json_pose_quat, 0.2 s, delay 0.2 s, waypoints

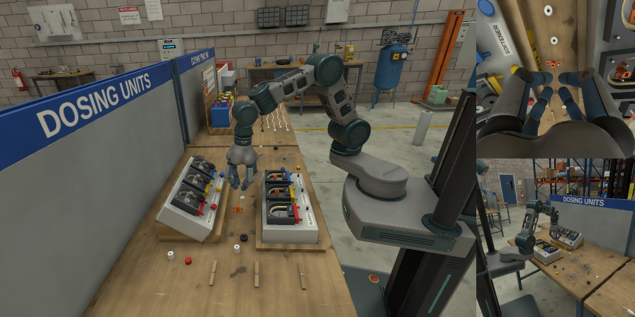R 540 110 127, 7 7 -99, -74 67 -1, 21, tips 0 -20 158, 20 0 157, 0 20 157, -20 0 157. Base. Camera 318 803 612, 27 -84 -46, -96 -28 -5
{"arm": {"position": [0.540, 0.110, 0.127], "rotation": [0.049, -0.406, 0.913, 0.018], "gripper": 0.021, "thumb": [0.000, -0.020, 0.158], "index": [0.020, 0.000, 0.157], "middle": [0.000, 0.020, 0.157], "ring": [-0.020, 0.000, 0.157]}, "base": [0.000, 0.000, 0.000]}

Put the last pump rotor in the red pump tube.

{"arm": {"position": [0.555, 0.115, 0.072], "rotation": [0.043, -0.419, 0.907, 0.013], "gripper": 0.020, "index": [0.019, 0.000, 0.157]}}
